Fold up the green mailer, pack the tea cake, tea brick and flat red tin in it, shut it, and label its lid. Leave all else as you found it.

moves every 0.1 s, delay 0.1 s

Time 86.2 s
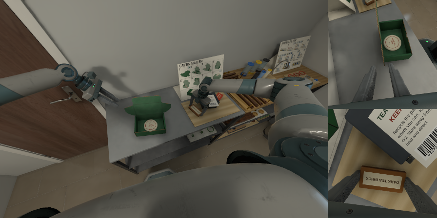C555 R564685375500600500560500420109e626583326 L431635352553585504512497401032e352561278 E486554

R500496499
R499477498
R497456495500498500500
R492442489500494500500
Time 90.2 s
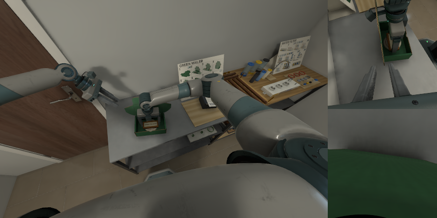C555 R477682341500600500599500512110e560595348 L431635352553585504512497401032e352561278 E486554

R501500499
hold
R501485499
R501459499
R507439499500500500495
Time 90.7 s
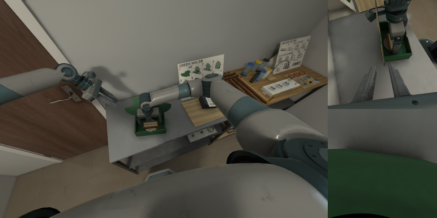C555 R477682341500600500599500512127e560595348 L431635352553585504512497401032e352561277 E486554

R517434499500501500500
R536447498500502500485e535468508
R556466499500502500500
R573482500500503500488
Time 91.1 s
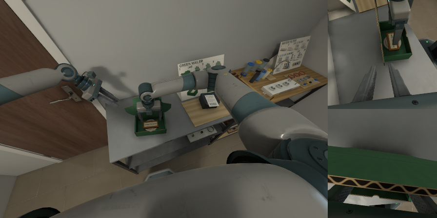C555 R481663341500600500599500511111e565585352 L431635352553585504512497401032e352561277 E486554

R582492501500503500500
R586497501500504499488e583488480
R587499502500504499500e583487474
R586500506501505499492e581484469
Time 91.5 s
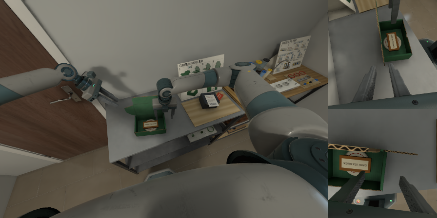C555 R505659341499600501600501508087e589581348 L431634352553585504512497401032e352561277 E486554

R584500510501506499500
R581500517501508499493
R579500523501509499500
R576500531502511499500
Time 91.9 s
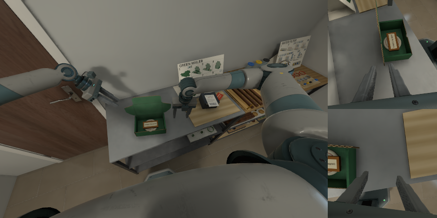C555 R531659345500600502600500502072e615576337 L431634352553585504512497401032e352561278 E486554

R573500537502513499500
R570499543503515499500e537485469
R568499548503516498500e529485475
R567499552503517498500
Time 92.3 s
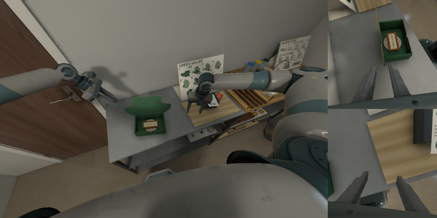C555 R555660356501600503599500488072e632571325 L431634352553585504512497401032e351561278 E486554

R566500553503518498500
R566500554503518499500
R566500554504518499500
R566500553504517499500
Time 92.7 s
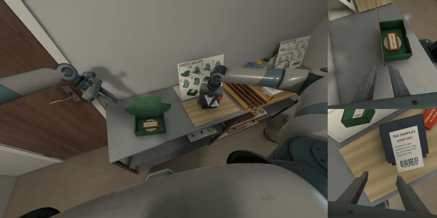C555 R576660373503600505595499470072e638568319 L431635352553585504512497401032e351561278 E486554

R566500553504517498500e498498503
R565499553504518498500e495499506
R565499554504518498500e490499512
R565499554504518498500
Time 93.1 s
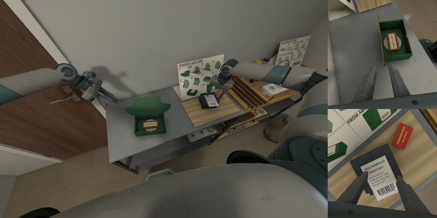C555 R596660390505600508588499452072e639567318 L431634352553585504512497401032e351561278 E486554

R565499554504517498500
R553499545503514499500
R534499528502509499500
hold
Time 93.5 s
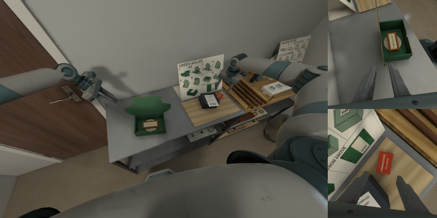C555 R617661407508599509577500436072e635568322 L431634352553585504512497401032e351561277 E486554

hold
R500498500501501499500
hold
hold
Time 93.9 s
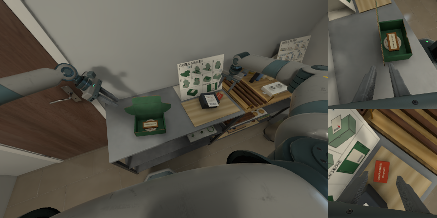C555 R621661411509599510574500433072e633569324 L431634352553585504512497401032e351561277 E486554

R500520501500499500500
R501540502500498500500
R501555501
R501556500
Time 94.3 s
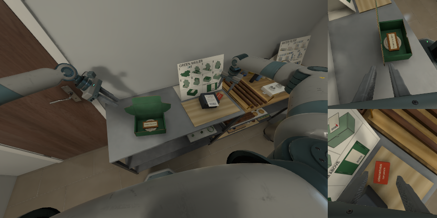C555 R621666411509599510575500433072e632571325 L431634352553585504512497401032e351561278 E486554

R500546499501499500500
R500534498e485517508
R500519498e490510505
R500509499501500499475
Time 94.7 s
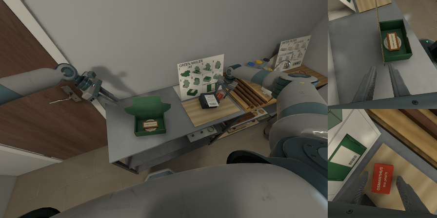C555 R622683411508599510576500434072e626580327 L431634352553585504512497401032e351561277 E486554

R499503499
hold
R499500499500500500500
R499496499
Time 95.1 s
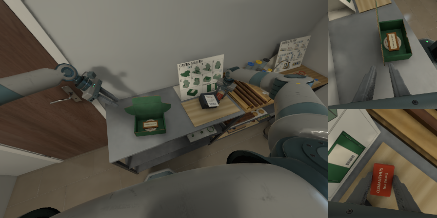C555 R622685412509599510575500434051e626581328 L431635352553585504512497401032e351561278 E486554

R499476499
R499452498
R495437494500499500500
R487436487500497500500
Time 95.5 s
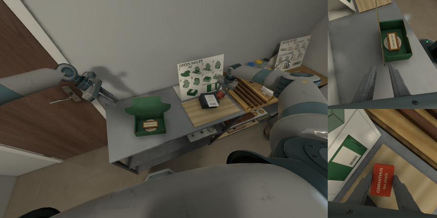C555 R621677411509599511576500434051e628578326 L431635352553585504512497401032e351561277 E486554

R475448477500494500500e521472486
R463462468500490500500
R450478457499487500500
R441489449499485500500
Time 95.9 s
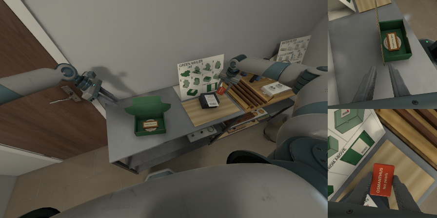C555 R614661405509599512580500440051e636568321 L431634352553585504512497401032e351561278 E486554

R434495444499484501500
R432498442499483501500
R431499441499483501500
R431499441499483501500e497502503
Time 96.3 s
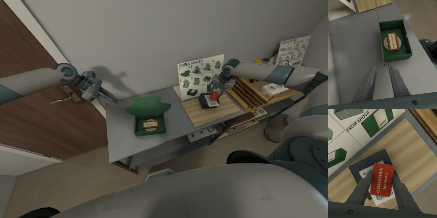C555 R594659388507599513589500455051e640566316 L431634352553585504512497401032e351561278 E486554

R431500441499483501500e493502508
R431500441499482501500
R431500441499482500500
R430499441499482500500
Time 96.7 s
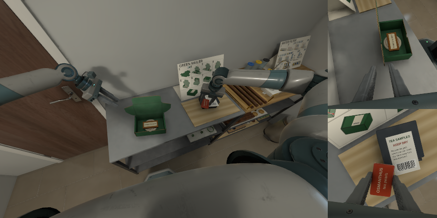C555 R569659368504599514597500475051e638568318 L431635352553585504512497401032e351561278 E486554

R431500443499483500500
R431500447499484501500e464516532
R431500453499486501500e456517536
R430500460500487501500e448518539
